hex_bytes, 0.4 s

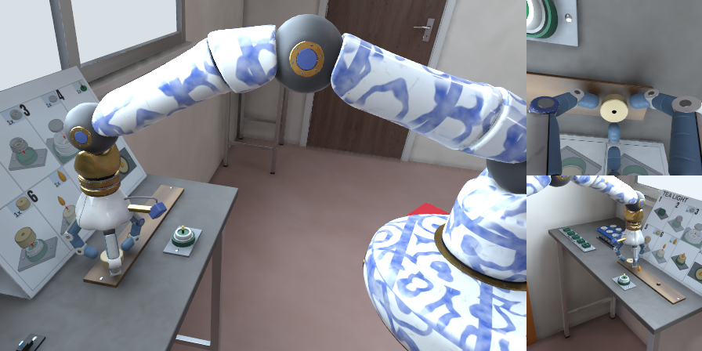R -234 473 513, 0 100 0, -53 0 -85, 47, tips 0 -32 133, 27 16 133, -27 15 133. Camera 487, 4 48 88, 100 -8 0

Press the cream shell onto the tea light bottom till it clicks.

7FC7FD80B800800800C1A80085680879E7C780185B7C87FA
